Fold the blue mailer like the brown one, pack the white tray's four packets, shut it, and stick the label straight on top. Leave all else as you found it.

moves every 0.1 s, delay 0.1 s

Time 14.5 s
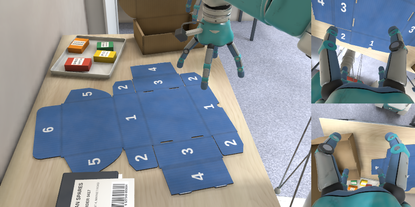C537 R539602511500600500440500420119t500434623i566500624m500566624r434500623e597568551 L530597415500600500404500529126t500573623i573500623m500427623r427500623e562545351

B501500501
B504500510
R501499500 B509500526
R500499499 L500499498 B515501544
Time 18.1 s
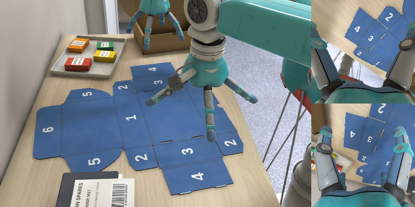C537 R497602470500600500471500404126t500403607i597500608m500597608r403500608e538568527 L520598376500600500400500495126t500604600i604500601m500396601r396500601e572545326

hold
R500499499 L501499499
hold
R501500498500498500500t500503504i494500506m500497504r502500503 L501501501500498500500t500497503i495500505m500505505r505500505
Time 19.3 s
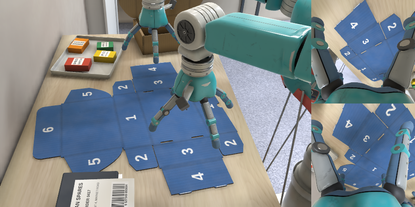C537 R496611462500600499517499401126t500410612i595500609m500582618r418500618e535574522 L516611382501600501412501453126t500589612i598500606m500402606r402500606e567551332

R499511494500482500500t500513508m500494503r506500503 L492517507500482499500t500489508
R498510495499482500500t500513508m500495502r505500502 L491518506500482500500t500489506
R498510496499481500500t500506504i500500501m500499500r501500500 L491517506500483500500t500497501i494500507m500507507r506500507
R498510496499481500500t500502501i493500508m500490504r510500504 L490517505500483500500t500502499i499500501m500501501r501500501
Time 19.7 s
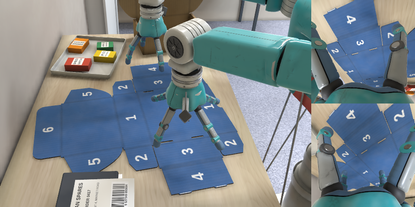C537 R495616460501600498544498410126t500424621i604500601m500573622r427500622e534577520 L512619384501600501428502431126t500575622i604500601m500396601r396500601e564555337

R497510497500481500500i496500504m500499500r501500500 L490517505500482500500t500500501i491500507m500508507r509500507
R496510498500481500500t500504501i489500508 L491515504500484499500t500499501i492500506m500506504r508500506
R496510499499481500500t500504502i489500508m500503499r497500499 L495507502500491500500t500497502i493500505m500505504r507500505
R496511499499481500500i488500508e499503498 Lt500497501i499500500m500501500r501500500
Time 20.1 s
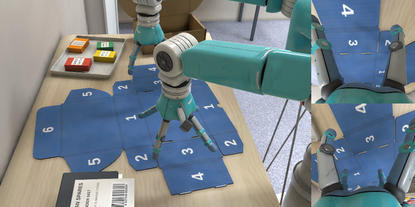C537 R493622459502600498571497429126t500427622i592500611m500571623r429500623e533580519 L507626386502600502447503415126t500575622i591500613m500408612r409500613e562560341

R495510499500481500500t500501501i489500508 Lt500499500i502500497r498500497
R495508500500484500500i490500506 Li510500491m500490491r490500491
R498505500499491500500i487500508 Li515500486m500486486r485500486
Ri495500503m500494502r506500502 Lm500487487
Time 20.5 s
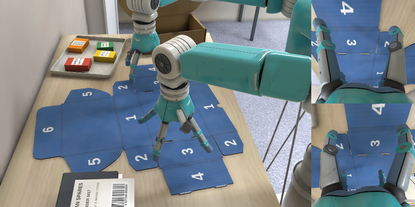C537 R491626458503600498584497446126t500428623i582500618m500572623r428500623e532581518 L507626386501600502447502415126t500574622i594500611m500406611r406500611e562559341

R501498500t500508502i487500505m500483504r517500504
Rt500500499i496500502m500501500r499500500 L501499500t500493502i491500508m500506506r509500508
Rt500498499i497500502 Lt500479505i477500519m500522518r523500519
Rt500496499i500500501 Lt500467504i463500523m500536523r537500523
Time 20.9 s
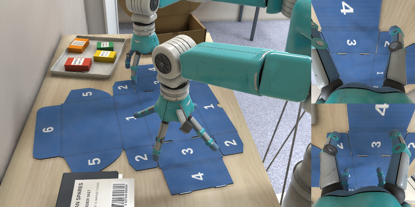C537 R491626458503600498585497447125t500430623i573500623m500568625r432500625e532581518 L507626386501600502447502415126t500566625i593500611m500404609r407500611e562559341

Lt500472502i466500516m500534518r534500516
Rm500501499r499500499 Lt500481500i468500509m500533511r532500509
Ri499500500 Lt500529496i502500498m500501500r498500498
Lt500533496i512500495r488500495
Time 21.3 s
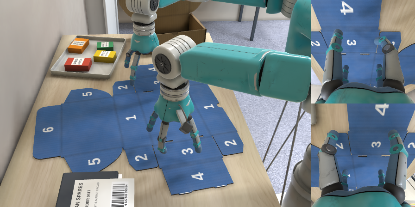C537 R491626458502600498585497447126t500428623i572500623m500571623r429500623e532581518 L507626386501600502447502415086t500539627i556500628m500439627r444500628e562559341

Lt500523497i502500499m500501500r498500499
R502510502 L501508500t500508498i506500498m500496499r494500498
R503528503500501500500 L502522499501501500500t500503499i505500498m500496498r495500498
R502531503 L502526499501502500500
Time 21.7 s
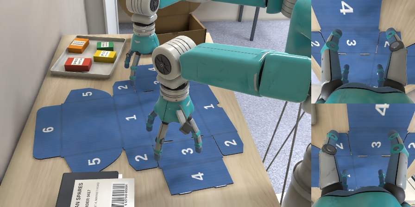C537 R491630459502600498585497447126t500428623i572500623m500571623r429500623e533584519 L508629386501600502447502415123t500570624i566500625m500434625r434500625e561562340

R501521501 L501518500500501500500
R502512500 L502511500
R502510500 L501510500
R501511500 L500508500
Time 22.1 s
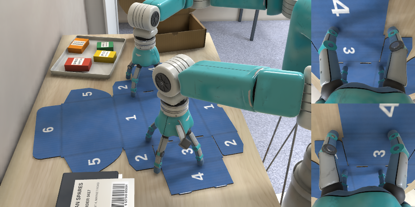C537 R491638459502600498584497446126t500428623i572500623m500572623r428500623e533587519 L508637386501600503446503416126t500572623i572500623m500429623r428500623e561565341

Li499500500
Lt500499500r501500500
Ri498500501
Rr500500501 Li498500501
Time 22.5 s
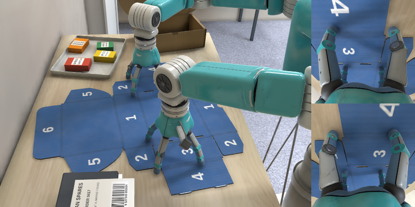C537 R491638459501600498584498446126t500428623i573500622m500572623r428500623e533587519 L508637386501600502446502416126t500572623i573500622m500428623r428500623e561565341

R507511499 L506507497
R515510496i497500502 L515507493
R522509494 L522507490i498500501r502500501
R525508494t500501500 L524506489t500498500
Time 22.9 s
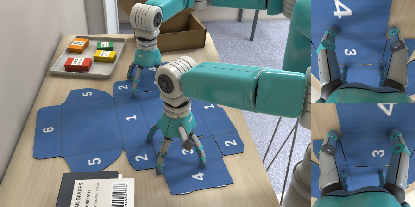C537 R494638458501600498584498446126t500427623i574500622m500572623r425500622e534587520 L511637385501600502446502416126t500573623i572500623m500428623r426500622e562563337

R523508494i495500502r504500501 L522506487501501500500r504500502
R522507494500501499500i495500502r505500502 L521506485501502500500i498500501r505500502
R522507491i494500502r506500502 L520506482501503500500t500499501r506500503
R521506489500502499500m500500501r507500503 L518506480501504500500i499500501e510494478
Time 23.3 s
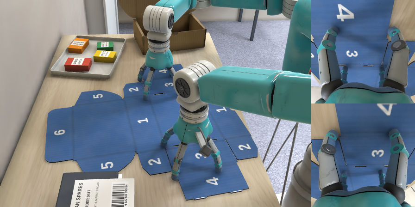C537 R503638455502600498584498445126t500428623i574500623m500572623r425500622e534588521 L520637380502600502444502417126t500572622i571500623m500428623r425500622e565560328

R520506487500503499500t500502501i494500503r508500503 L513506483501503501500t500498501r507500503
R519506486500503499500i493500503 Lt500498501r508500503
R514506489500502499500r509500504
R508507493500501499500r509500503 Li497500502
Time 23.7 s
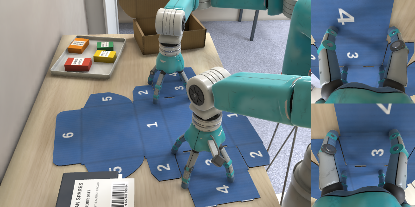C537 R510638450502600498581498442126t500426622i574500623m500572624r426500622e533589519 L524637375501600502441502419126t500572623i573500623m500428623r427500623e568557324

Rt500505502m500498501r505500502 Li496500502r507500502
R504507498t500509503i488500504m500491503r509500503 Li495500502
Rt500512504i484500505m500486504r513500504
R503500499500500499500t500513504i483500505m500486504 L502498498i494500502
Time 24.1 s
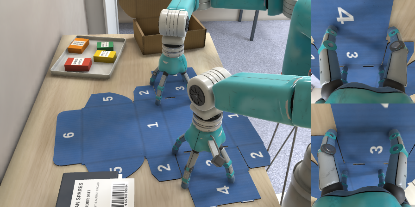C537 R511638449502600498581497441126t500426622i573500623m500570624r428500623e533589519 L524637375501600502441502419126t500571623i574500623m500428623r428500623e568557324

R502489500t500511504i485500504m500488503r512500504 L502486499500500500500t500498500i495500502m500501500r507500502
R498484495500500500500t500507502i491500502m500494501r507500502e497490494 L508479507500500503500t500499500i491500500m500510500r510500500
R495485486t500501500i501500500m500501499r499500500e494490486 L520480517499500506500t500501500i490500499m500512500r510500499
R492492475500500501500t500492497i512500496m500513496r490500497 L531486523498500508500i491500499m500512500r508500499
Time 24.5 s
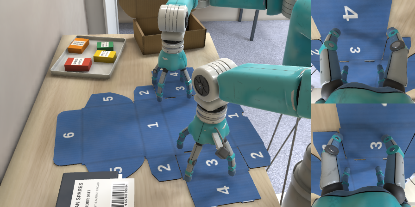C537 R510633446502600498581497442110t500436626i560500627m500559627r438500626e532585516 L528631379497600501441499419120t500570623i564500624m500437623r439500624e570552324

R490500469500500501500 L533492524498500508500i491500499m500511500r509500499
R493501479i509500497 L521496515499500505500i489500500m500512500r510500500
L508498505i489500500m500512500r511500500
R501499500 Li489500500m500511500r511500500
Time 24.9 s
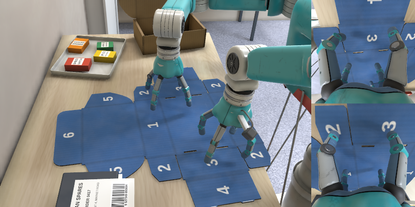C537 R507633437501600498581498442126t500429623i571500623m500571624r429500624e529586507 L536629385489599499442492419108t500571624i552500623m500450623r450500623e571546327

Lt500495501i495500500m500505500r505500500
R501498500 L501499500t500478503i476500497m500524496r524500496
Lt500493499i496500500m500502500r502500500
R498500493 L508498506500500502500t500490498
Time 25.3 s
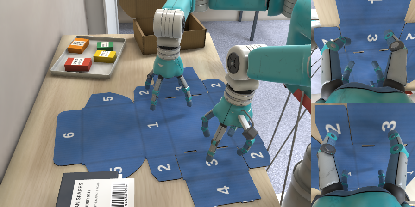C537 R507633437501600498581498442126t500428623i572500623m500572623r428500624e529586507 L537629385489599499442493419078t500557626i536500623m500466622r466500622e571546327

R492503474 L525496519499499507500t500490497
R490506465501499501500 L539494530498499511500t500485499
R494508479 L543493531498500511500i488500498m500512498r512500498
R499510495 L540494529498500510500t500499500i501500500m500499500r499500500
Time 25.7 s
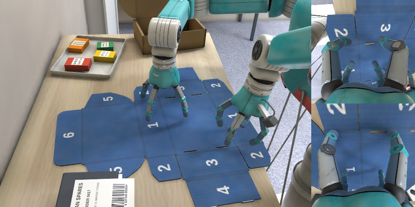C537 R503636426501600499582499442126t500428623i572500623m500572623r428500623e527587496 L550627396475597497444483419072t500545623i540500623m500460623r460500623e572538337

R501511501 L536497527498499509500t500497500
R501510500 L530501522499499507500e502489538
R501511500 L517506514m500497500e498500524
R501514500m500499500 L507511508500501500500e480533498
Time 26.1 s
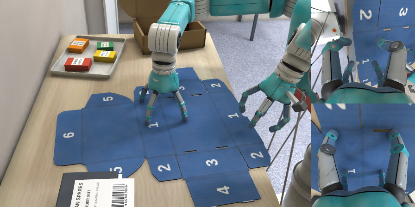C537 R503638426500600499582499442126t500428623i573500623m500572623r428500623e528588495 L562628406465593494446475419072t500543623i542500623m500458623r458500623e573533352

R501516500t500501501i498500501 L500515504501500498500e468563478
L494521500501499497500e475559480
Ri497500501 L492522499501500497500
Rt500502501i496500502 L495512500
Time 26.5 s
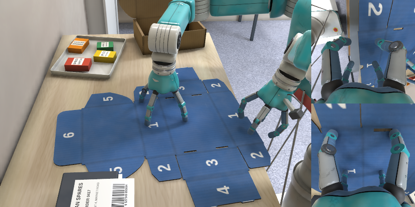C537 R503638426499600498582500442126t500427623i574500622m500573622r428500623e528588495 L561637406469595495445478419072t500543623i543500623m500458623r457500623e563555345

Rm500498501 L498503500500500499500
Ri495500502
Rt500503501m500497501
Ri494500502
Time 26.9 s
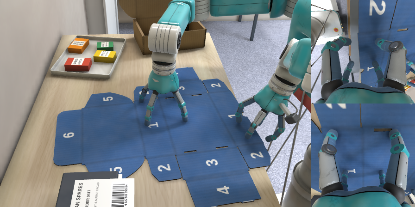C537 R503638426499600498582500442126t500427623i574500622m500573622r428500623e528588495 L561638406469595495445478419072t500543623i543500623m500458623r457500623e562556345

hold
Ri493500503m500497502 L498499500
Rt500504501 L497500499
Ri492500503m500496502r500500499
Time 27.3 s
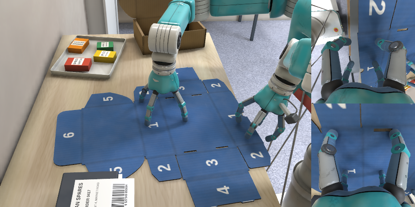C537 R503638426500600498582499442126t500427623i574500622m500573623r428500623e528588495 L561638406469595495445478419072t500543623i543500623m500458623r457500623e562556345

Rt500504502i492500503m500496502
Ri491500503 L499499500
Rt500505502
Rt500505502i491500504m500496502 L496499500
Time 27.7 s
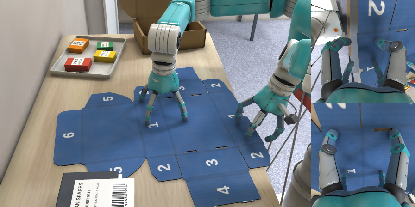C537 R503638426500600499582499442126t500427623i573500622m500573623r428500622e528588495 L560638406469595495445478419072t500543623i543500623m500458623r457500623e562556345

R501515501i491500504m500495502r500500501 L491499499
Rt500506502i490500504 L489499498
L488498498
L488491498
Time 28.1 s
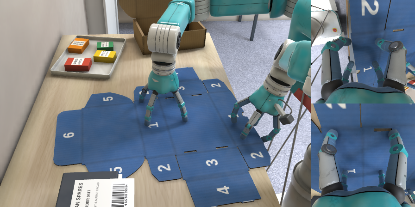C537 R503638426500600499582499442126t500427623i573500623m500573623r428500623e528588495 L557638405470595495445478419072t500543623i544500623m500457623r457500623e563556344

Rt500506502i490500503 L488480498
Ri489500503 L484473498i496500500
Rt500507502m500494502 L480473497
L475477497i492500500m500506500
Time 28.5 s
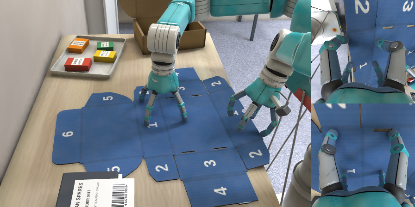C537 R503638426500600499581499441126t500427623i573500623m500572623r427500623e528589495 L552627404471596495444479420078t500543623i549500623m500451623r457500623e565551340

Rt500507503r502500501 L470481496i491500499m500508500
L467486496i489500499m500510500
Rt500507503i489500504 L464493495i487500499m500511500
L462503495500498503500i485500500m500513500e499503499
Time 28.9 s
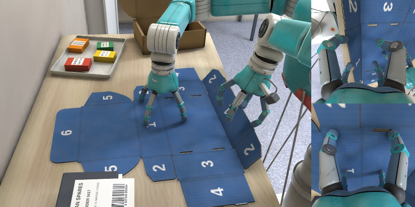C537 R503638426500600499581499442126t500427623i572500623m500572623r427500623e528589495 L544620403472596496443480420078t500543623i550500622m500451622r457500623e566549336

Rt500508503r503500502 L462512494i484500501m500514501e496510500
L468513495i489500500m500510500e495512501
R503515501499499500500t500508502r504500501 L473512496m500507500
L481510498i495500500
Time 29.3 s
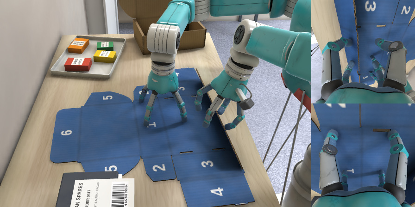C537 R503638426500600499581499442126t500428623i572500623m500572623r427500623e528588495 L530625401470595495445479419069t500543623i539500623m500460623r457500623e565554337

Rt500508502r504500501 L490505499i496500500
Rr505500501 Li498500501m500503500
L497500499i499500501
Rt500509503r505500502 Lm500502500
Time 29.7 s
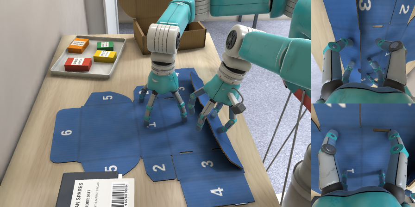C537 R503638426500600499581499442126t500428623i572500623m500572623r428500623e528588495 L529626400470595495445479419068t500543623i538500623m500461623r457500623e564555337

Rm500494502 L503489498500501498500i501500500m500501500
L512474495501503494500t500498500i496500500m500505499r502500500
L517472483501504493500t500495500i498500500m500503500r505500500
L518482467501502493500t500495500i499500500m500502500
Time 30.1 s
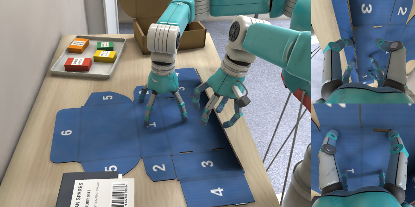C537 R503638426500600499581499442126t500428623i572500623m500572623r428500623e528588495 L534618397477597497441483421063t500541623i538500624m500464623r459500623e567551332

L516491456501500493500t500499500i497500499m500502500r502500500
L515494453501500492500t500493499i489500498m500510498r511500498
L516494454501500492500t500498500i500500499m500499500r502500500
Rr505500502 L518495456500500493500t500499500i502500500
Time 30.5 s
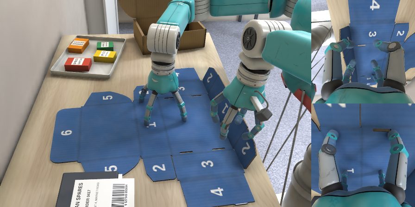C537 R503638426500600499581499442126t500428623i572500623m500572623r428500623e528588495 L541615378488599499440492421052t500535623i531500622m500469622r466500623e576551313

Rt500509503 L525499468500500495500e524498471
L535506483500500497500e519498480
L529516494e509503489
L513527499500500499500e498510496
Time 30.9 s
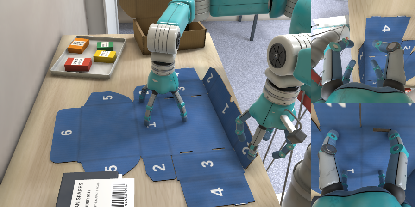C537 R503638426500600499581499442126t500428623i572500623m500572623r428500623e527588495 L554618368492600499439495421059t500536623i536500623m500464623r464500623e584551304

Rt500509502 L492532499
L474530498
L465522498
L463513500
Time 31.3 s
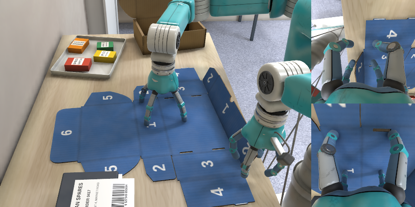C537 R503638426500600499581499442126t500429623i572500623m500572623r428500623e528588495 L544632367493600499439495421060t500536623i536500623m500463623r464500623e579559305

Rt500509503 L464503505
Rr505500502 L466495510
L471491518
L478488526
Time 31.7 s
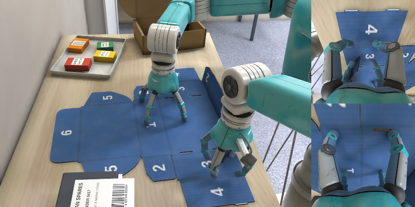C537 R503638426500600499581500442126t500429623i572500623m500572623r428500623e528588495 L531630372493600499439495421060t500536623i536500623m500463623r464500623e573561313

L487489531
Rt500508503 L496491533
L505495531
L512498528
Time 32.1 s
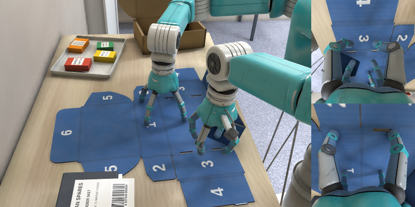C537 R503637426500600499581500442126t500429623i572500623m500572623r428500623e528588495 L530627387493600499439495421059t500536623i536500623m500464623r464500623e567560324

L510499519
Ri489500503 L504499508
hold
L500500500m500499500
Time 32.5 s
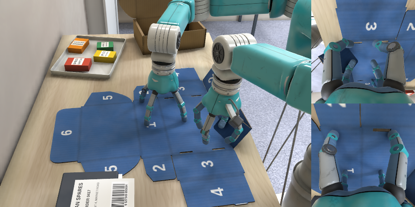C537 R503637426500600499581500442126t500429623i572500623m500572623r428500623e528588495 L532626390493600499439495421059t500536623i536500623m500464623r464500623e566559327

Rt500507502r505500501 L499500499
L493494490
L484485477
L483480467m500499500e511492481
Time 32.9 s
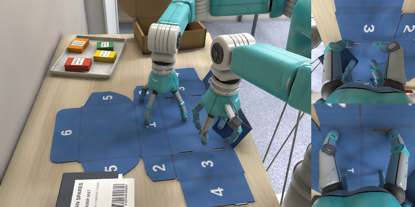C537 R503638426500600499581500442126t500429623i572500623m500572623r429500623e528588495 L529624385493600499439495421059t500536623i536500623m500464623r464500623e567558324

Ri488500504 L488481463t500499500i499500500m500501500r502500500e514490478
Rr503500501 L487487466501500502500t500490500i491500500m500510500r511500500
L483496472503500504500t500488500i489500500m500512500r512500500
L476506479505500507500t500491500i491500500m500509500r508500499
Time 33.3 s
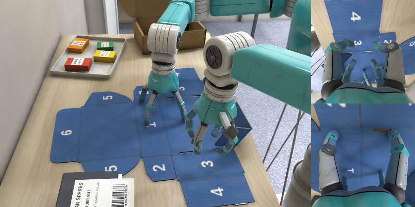C537 R503638426500600499581500442126t500429623i572500623m500572623r429500623e528588495 L523618371490599502440495421046t500529623i530500623m500470623r471500624e573557315

L469513485506500510500t500491497i486500496m500514496r515500495
L465517488507500512500t500498500i497500500m500503500r503500500
Rt500506502r502500501 L465519488508500512500t500491496i488500495m500513495r513500495
L470523490507500510500t500503502i503500502m500497502r496500502
